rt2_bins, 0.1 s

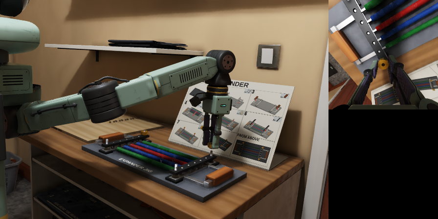R 609 -478 93, 0 1 -100, 49 87 1, 25. Base. Camera -174 -944 354, 75 64 -19, 66 -75 5

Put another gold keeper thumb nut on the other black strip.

0 129 127 125 129 128 128 222 128 128 128
